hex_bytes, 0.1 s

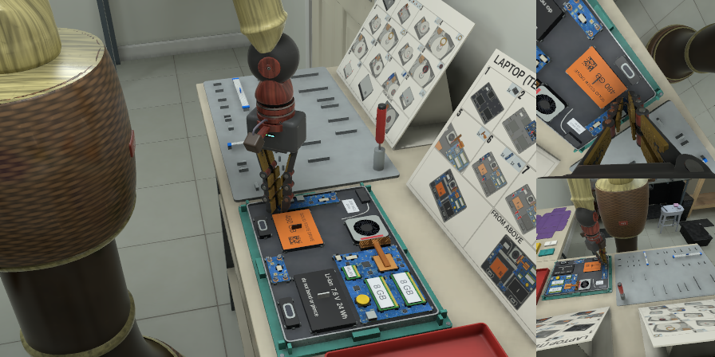R -8 649 884, 0 100 0, -91 0 42, 11. Camera 1539, -3 56 83, 100 5 0

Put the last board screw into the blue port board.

8037FD7D68057F6800D75
